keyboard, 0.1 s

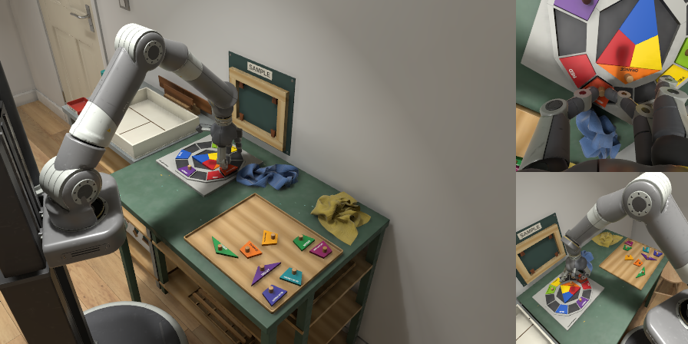R -104 953 1341, 1 100 3, 20 -3 98, 8, tips 0 -17 175, 30 103 173, 0 14 177, -30 95 176. Camera 1009, 1 60 80, 100 -2 0

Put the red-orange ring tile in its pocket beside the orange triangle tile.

> f2 s1 x8
